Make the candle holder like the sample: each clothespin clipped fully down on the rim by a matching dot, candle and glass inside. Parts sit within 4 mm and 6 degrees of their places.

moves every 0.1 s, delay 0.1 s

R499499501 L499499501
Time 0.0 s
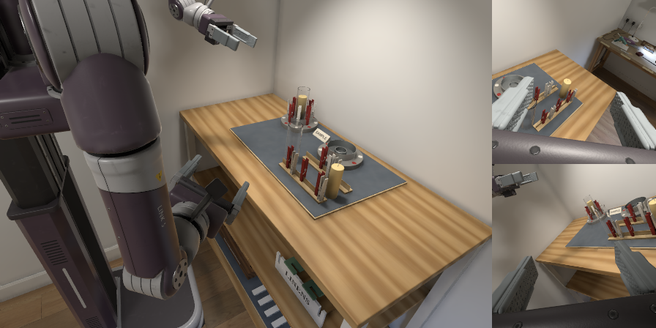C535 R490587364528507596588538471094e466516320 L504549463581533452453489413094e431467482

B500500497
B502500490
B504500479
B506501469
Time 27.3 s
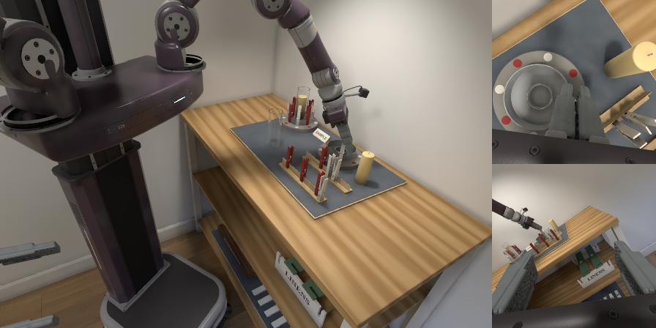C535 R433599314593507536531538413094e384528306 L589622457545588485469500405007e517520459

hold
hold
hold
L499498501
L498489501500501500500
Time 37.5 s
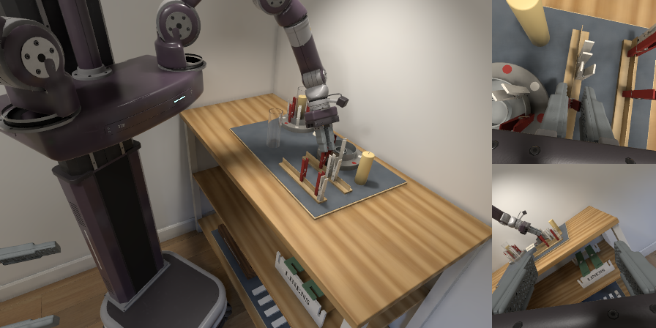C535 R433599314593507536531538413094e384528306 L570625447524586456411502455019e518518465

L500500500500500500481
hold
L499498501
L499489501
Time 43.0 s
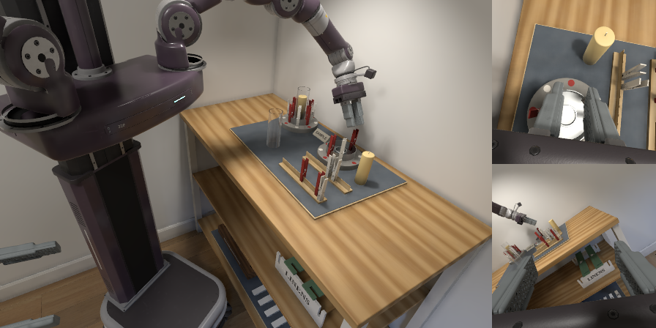C535 R433599314593507536531538413094e384528306 L592610460526581448410500456027e525520473

L461503459491501498500
L463508462491501498500
L471513470493502498500
L482516482496501499500
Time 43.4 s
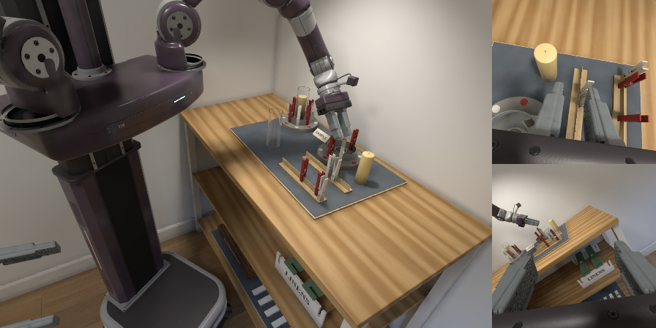C535 R433599314593507536531538413094e384528306 L577611442529574439410500457027e518515467

L491513492
L497506498499500500500
hold
hold
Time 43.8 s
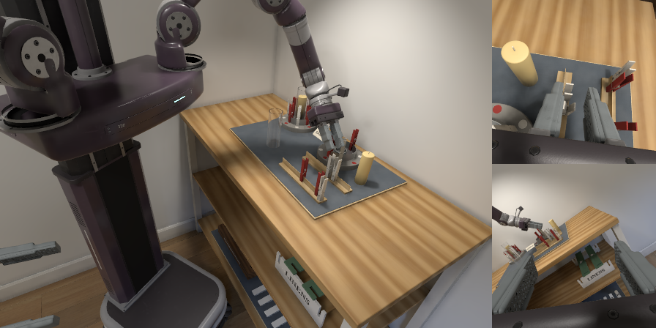C535 R433599314593507536531538413094e384528306 L573616436530571436409500457027e517518465

L499500501
L500506501500500499500
L500513501501501499500
L500514501
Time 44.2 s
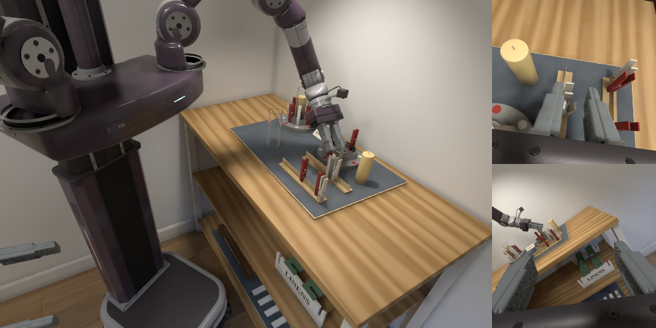C535 R433599314593507536531538413094e384528306 L573618437530571436409500458027e517519465

L500511501
L500506501
L499502501
hold
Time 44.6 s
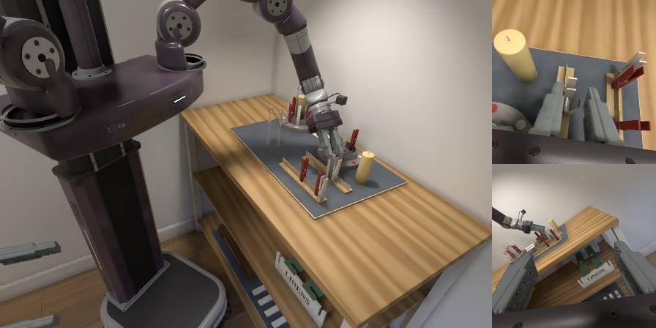C535 R433599314593507536531538413094e384528306 L573622437530571436409500458027e519523465

L499499501500500499492
hold
hold
hold
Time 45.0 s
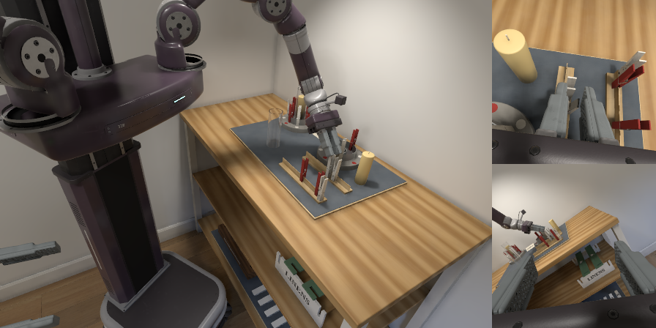C535 R433599314593507536531538413094e384528306 L572622437530571436409501458019e518523465

L500500500500499500481
hold
L500498501500500500500
L500489501
